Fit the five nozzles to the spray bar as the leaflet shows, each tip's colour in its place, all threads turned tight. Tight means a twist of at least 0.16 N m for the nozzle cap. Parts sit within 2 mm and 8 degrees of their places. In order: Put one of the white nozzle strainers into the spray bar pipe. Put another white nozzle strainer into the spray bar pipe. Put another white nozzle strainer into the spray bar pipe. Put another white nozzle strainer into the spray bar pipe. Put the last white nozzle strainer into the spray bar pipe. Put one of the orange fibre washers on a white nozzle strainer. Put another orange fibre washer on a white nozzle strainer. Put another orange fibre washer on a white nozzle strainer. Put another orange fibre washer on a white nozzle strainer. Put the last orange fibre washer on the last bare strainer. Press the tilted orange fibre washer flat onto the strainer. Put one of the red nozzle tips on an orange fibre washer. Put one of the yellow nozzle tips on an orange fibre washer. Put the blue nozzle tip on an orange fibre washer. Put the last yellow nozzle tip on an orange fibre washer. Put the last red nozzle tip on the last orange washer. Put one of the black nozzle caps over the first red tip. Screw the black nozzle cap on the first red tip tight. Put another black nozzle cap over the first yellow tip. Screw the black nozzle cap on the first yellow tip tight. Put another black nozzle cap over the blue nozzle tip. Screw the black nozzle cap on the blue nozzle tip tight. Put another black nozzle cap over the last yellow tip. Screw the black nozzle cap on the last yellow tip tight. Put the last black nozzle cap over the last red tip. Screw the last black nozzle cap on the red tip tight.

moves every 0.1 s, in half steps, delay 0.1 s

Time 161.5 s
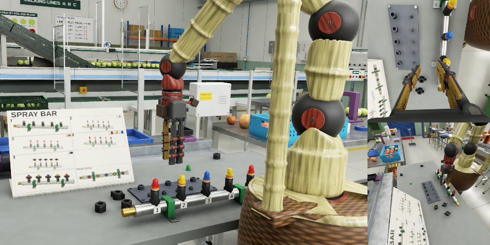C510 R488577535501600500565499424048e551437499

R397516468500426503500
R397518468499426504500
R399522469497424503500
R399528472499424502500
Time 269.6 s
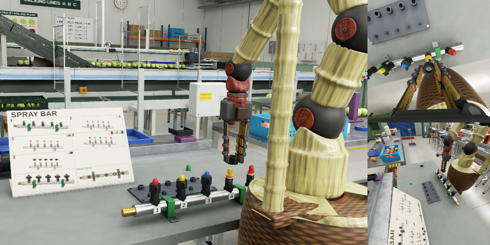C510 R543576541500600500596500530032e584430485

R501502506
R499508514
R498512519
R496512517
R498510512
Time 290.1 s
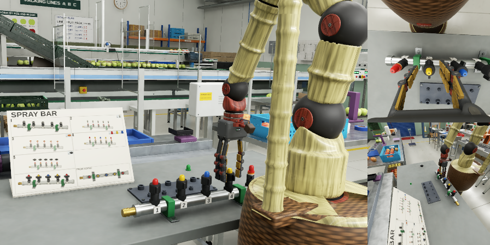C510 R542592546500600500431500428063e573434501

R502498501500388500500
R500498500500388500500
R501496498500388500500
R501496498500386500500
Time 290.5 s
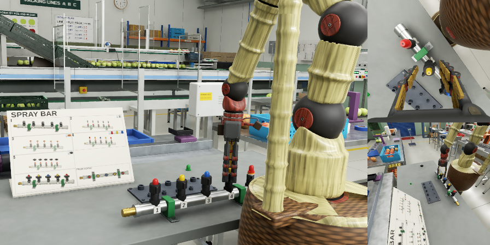C510 R542592546500600500507500400063e573434501

R503496500499386502500
R503498500499388502500
R503498500500388500500
R501498498502388501500
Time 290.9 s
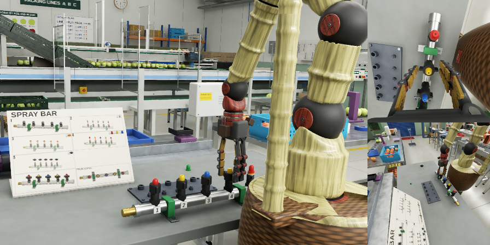C510 R542592546500600500578500438063e573434501

R503498497502388501460
R504496498500388500460
R503496500500394500460
R503498500500434500500
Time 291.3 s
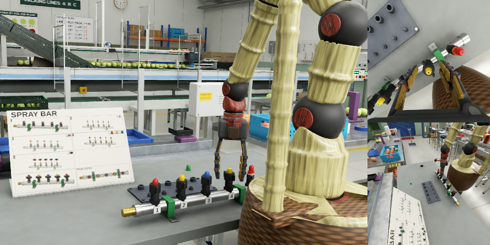C510 R542592546500600500599500516062e573434501

R501498498500476500460
R501496498500496500460
R503496500500500500460
R504498498500502500465
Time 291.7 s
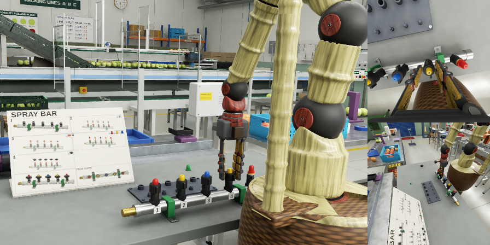C510 R542592546500600500593500535033e573434501

hold
hold
R503498500499544502500
R503498500500588500500
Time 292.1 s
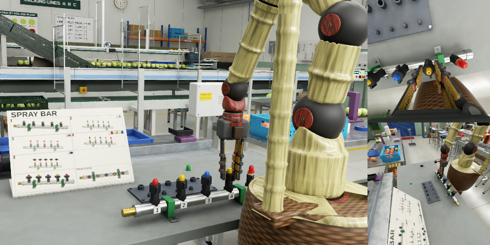C510 R542592546500600500595500532032e573434501

R500498500500608500500
R500498500500610500500
R500498500500610500500
R502498501502608501500
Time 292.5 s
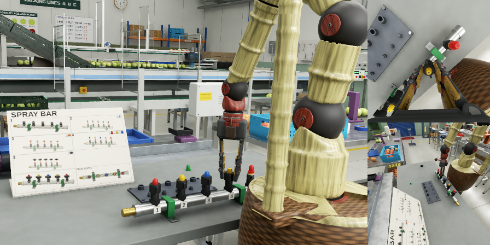C510 R542592546500600500589500455032e572434501

R502498501500608500500
R502498501500610500500
R500498503502610501500
R500498503502610501500
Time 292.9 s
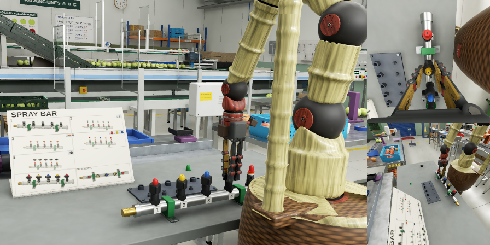C510 R542592546500600500530500405032e572434501

R500498503502608501500
R500498503500608500500
R502498504500610500500
R502498504503610500500
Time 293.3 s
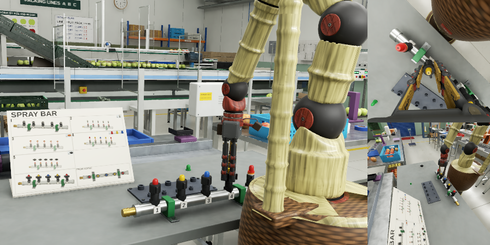C510 R542592546500600499452500412032e572434502

R503498503503610500500
R503498503502610501500
R503498503502608501500
R503498503503606500500
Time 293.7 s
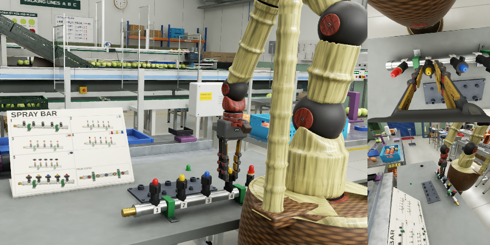C510 R542592546500600499404500474032e572434502

R503498503503592500500
R505498504501574498500
R505498504500554500500
R504498501502538501500
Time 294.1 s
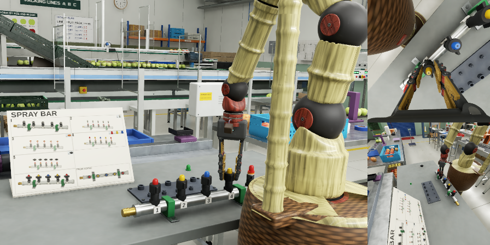C510 R542592546501600499406501534032e572434502

R504498501502520501500
R503498500
hold
hold
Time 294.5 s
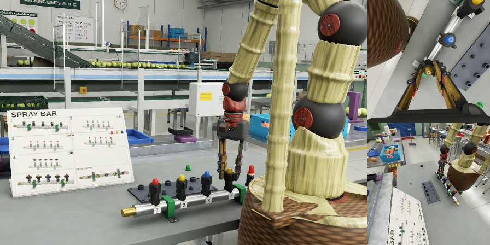C510 R542592546500600500410500543033e573434502

R503498500500504500511
hold
hold
hold
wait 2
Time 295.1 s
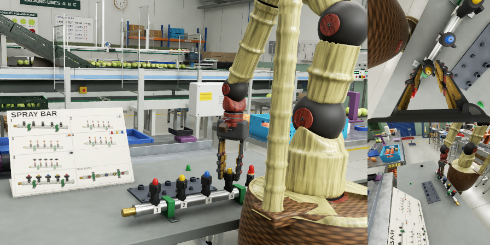C510 R542593546500600500410500545044e572434502

hold
hold
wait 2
R503486500
R503474500
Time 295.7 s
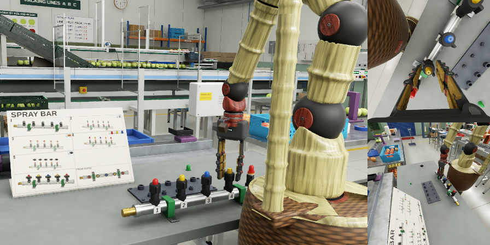C510 R542592546500600500411500545044e573434501

R503464500
R506460499500500500504
R511450512500496500500
R525444526500490500500
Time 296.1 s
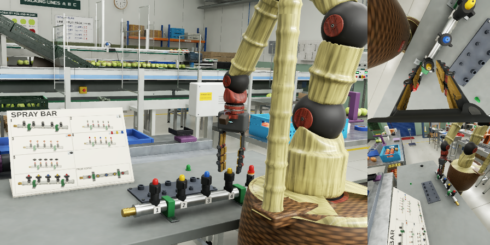C510 R543583547500600500410500544044e578431495

R545452549500482500500
R562468566498478499500
R571486578498476499500
R574498581501476498500
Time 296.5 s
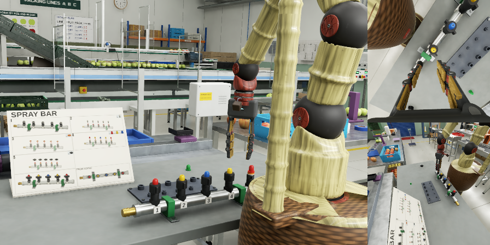C510 R554576560499600499405499530048e581430496

R575506579503476497500
R573510578503474497500
R573514578501474498500
R573516578501476498500
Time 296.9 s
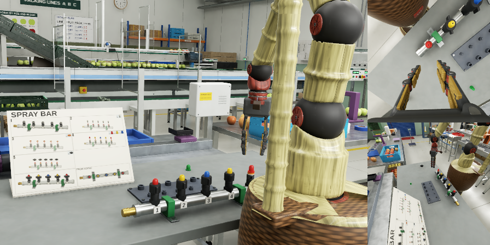C510 R569578577499600499401499512048e582432508

R573518578503476497500
R572520577503474497500
R572522576503474497500
R572524576503476497500
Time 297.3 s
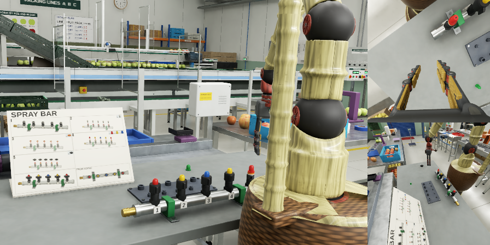C510 R584583593499600499400499494048e586437523

R570524575501476498500
R570526575501474498500
R570528575503474497500
R569528574503476497500
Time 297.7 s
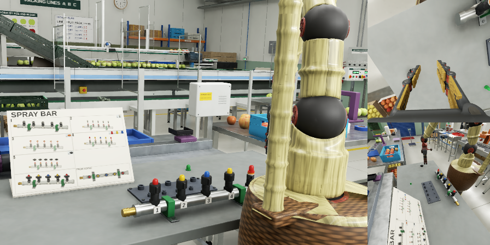C510 R599588610499600499403499476048e593445537

R566530571501476498500
R563530569503476500500
R550530556504480498500
R535528539503486497500
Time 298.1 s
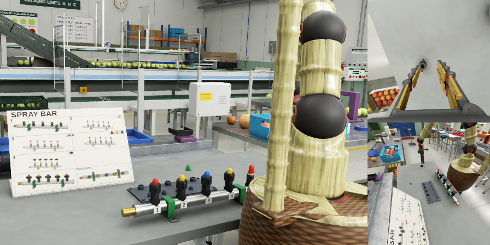C510 R612595625499600499408499461048e599454549

R515528517501492498500
R505528504
R500522497
R500514497
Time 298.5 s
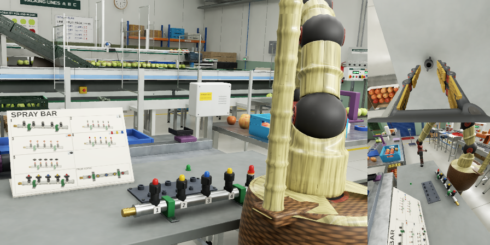C510 R615601627500600499409499458048e601458554

Re497516497
hold
hold
hold
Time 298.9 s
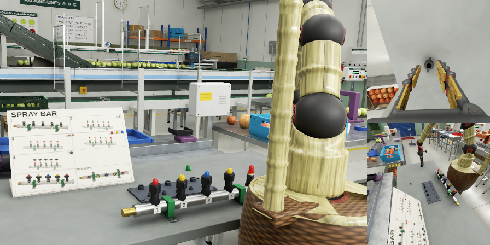C510 R615602627500600500409500458048e601459554

hold
hold
R498496496
R495496496
R495496496
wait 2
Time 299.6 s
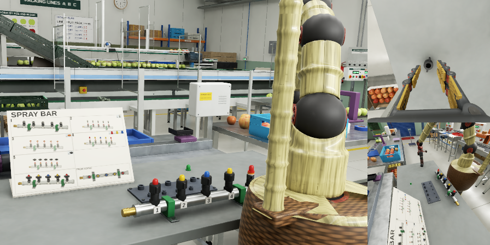C510 R614602627500600500409500458048e601459554

R498504499500502500500
R499512502501504498500
R499516502501506498500
R497516503500506500500
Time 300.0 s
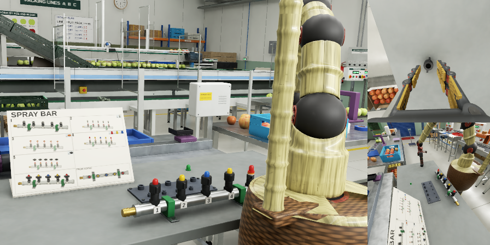C510 R614604628501600500408500460048e601461555

R499528502502504501500
R498540499502502501460
R499532494500500500460
R500514497500500500460
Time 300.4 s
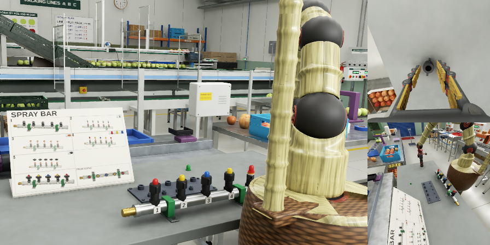C510 R614612628500600499408500462048e601465559

hold
R500496497501500498460
R500496497501500498460
hold
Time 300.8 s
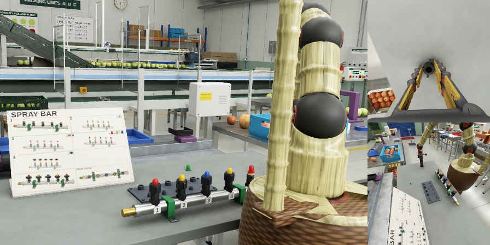C510 R614612628500600500408500462032e601466559

hold
hold
R500484497
R497472495500498500500
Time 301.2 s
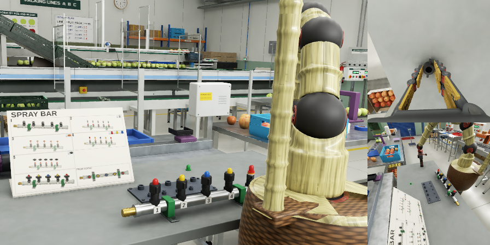C510 R614612628500600500408500462032e601465558

R490458484500482500500
R480452468500464500500
R465444448500442500500
R453444431499426502500
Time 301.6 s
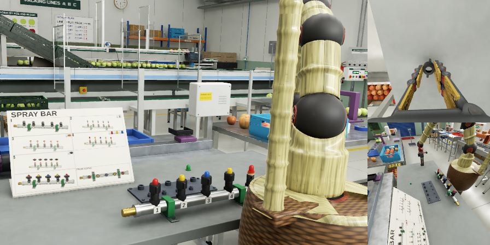C510 R610602622500600501420501440032e598457550

R448446421499420502500
R446450420497418500500
R445454419497416500500
R445458419497416500500
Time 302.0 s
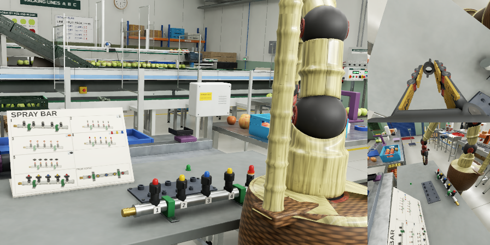C510 R598592606501600501468501405032e592446535

R446458417499416502500
R444458416499416502500
R443460415497416500500
R443462415497416500500
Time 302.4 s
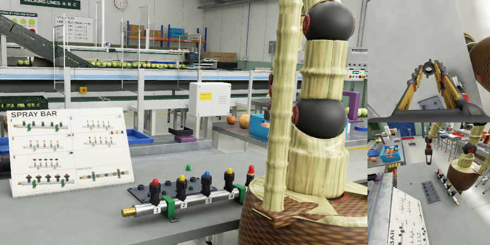C510 R587584589501600501529501404032e587437518

R443462418497416500500
R444462416497416500500
R444464416496416502500
R443466415497418503500
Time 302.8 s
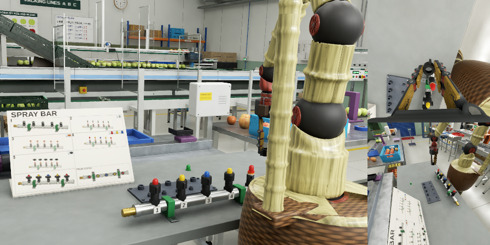C510 R574577571501600501579500439032e584431500

R443470418497418503500
R446476420497418500500
R458488435496432502500
R471502456497452503500
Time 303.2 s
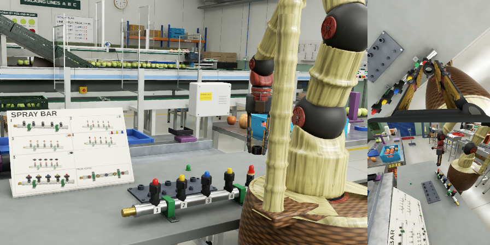C510 R563572555501600501600499491032e585429485

R486512479497474503500
R498518493
R501516498
R503510500
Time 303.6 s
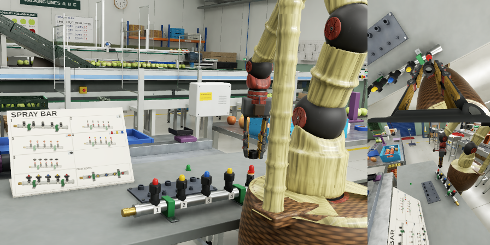C510 R561576552500600499600500503032e585430486

hold
R503498497
hold
hold
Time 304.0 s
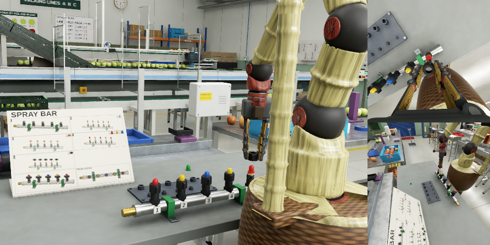C510 R561576552500600500600500502032e585430487

hold
hold
hold
R506498499
hold
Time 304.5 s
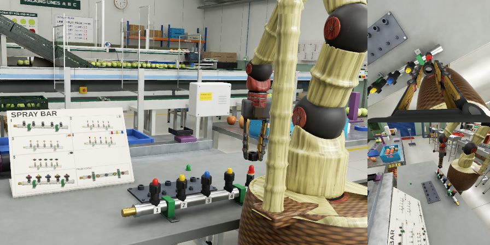C510 R561576552500600500600500502032e585430487

hold
hold
R502502507
R503506515
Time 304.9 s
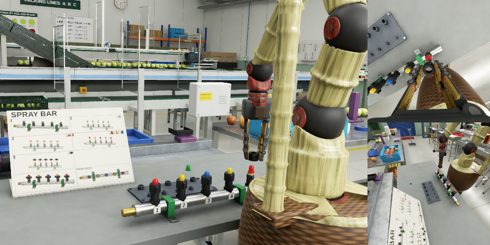C510 R562577553500600500600500502032e584430488

R502512520
R503512518
R504512511
R503510505
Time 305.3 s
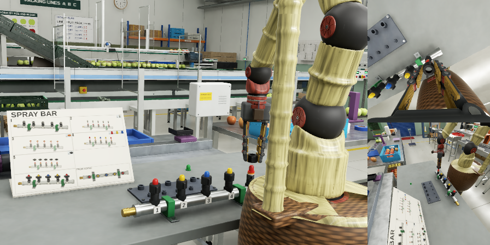C510 R562580557500600499600500502032e583431493

R502508501
R501510498
R501518498
R501524498
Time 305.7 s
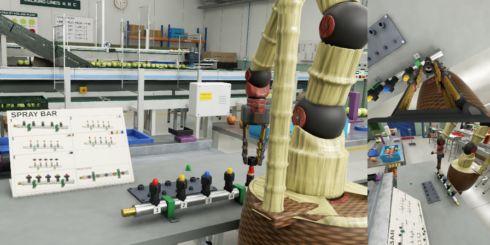C510 R562583557500600500600500502032e582432496

R501520498
R503516500
R503512500
R501514498
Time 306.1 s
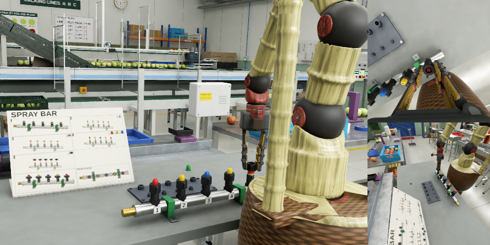C510 R562588557500600500600500502032e581433500

R501514498
R501518498
hold
hold
